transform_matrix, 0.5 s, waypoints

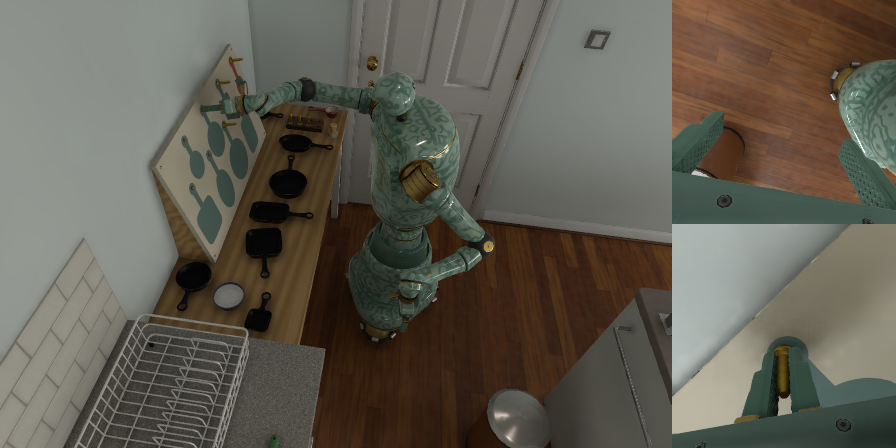R 756 -231 1203, 90 -36 -26, -44 -76 -48, 11. L 159 457 696, 2 -1 -100, -24 -97 0, 110. Base. Camera 665 1318 2218, -18 -65 -73, -98 22 4
right matrix: 0.025 -0.438 0.899 0.756 -0.539 -0.763 -0.357 -0.231 0.842 -0.475 -0.255 1.203; gripper: 0.011
left matrix: 0.971 -0.240 0.020 0.159 -0.240 -0.971 -0.007 0.457 0.021 0.002 -1.000 0.696; gripper: 0.110
base: 0.000 0.000 0.000

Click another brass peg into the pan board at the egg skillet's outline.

right matrix: 0.023 -0.437 0.899 0.767 -0.539 -0.763 -0.357 -0.236 0.842 -0.477 -0.253 1.199; gripper: 0.000
left matrix: 0.971 -0.240 0.019 0.159 -0.240 -0.971 -0.007 0.457 0.020 0.002 -1.000 0.695
